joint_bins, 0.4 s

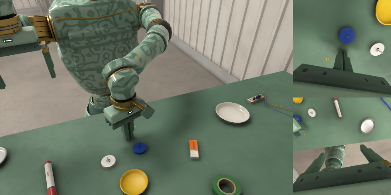R joints 135 50 -96 98 160 -131 98, 503 -268 217, 0 0 -100, 0 -100 0, 110. L joints 107 -10 -100 42 130 -101 98, 617 -50 12, 2 -1 -100, 25 -97 1, 5. Torso joints 206. Camera 1034 -152 459, -75 30 -58, 40 92 -4

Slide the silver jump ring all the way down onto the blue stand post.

128 128 128 128 128 128 128 255 128 125 129 119 129 125 123 17 128
